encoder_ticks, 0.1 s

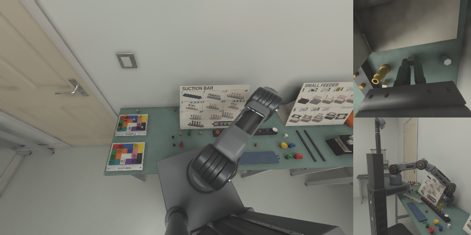R joints 61 71 59 12 61 -143, 354 -469 30, 7 25 -97, 96 -26 0, 12. Torso joints 571. Base. Camera 7 145 785, 52 -16 -84, -30 -95 0
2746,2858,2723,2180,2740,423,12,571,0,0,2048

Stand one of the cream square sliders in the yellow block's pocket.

2745,2811,2750,2178,2759,428,0,571,0,0,2048
